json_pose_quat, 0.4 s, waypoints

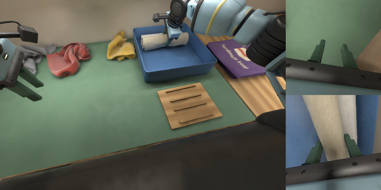R 754 -261 59, 45 0 -89, 89 -1 45, 53. L 443 246 148, -1 1 -100, -99 -16 1, 40. Base. Head -12 58. Camera 211 -15 397, 52 -11 -85, -21 -98 0
{"right": {"position": [0.754, -0.261, 0.059], "rotation": [0.165, 0.692, 0.683, 0.164], "gripper": 0.053}, "left": {"position": [0.443, 0.246, 0.148], "rotation": [0.001, -0.763, 0.647, 0.006], "gripper": 0.040}, "base": [0.000, 0.000, 0.000], "head": [-0.210, 1.011]}

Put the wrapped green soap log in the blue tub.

{"right": {"position": [0.745, -0.262, 0.050], "rotation": [0.166, 0.692, 0.683, 0.165], "gripper": 0.049}, "left": {"position": [0.443, 0.246, 0.149]}, "head": [-0.209, 1.010]}
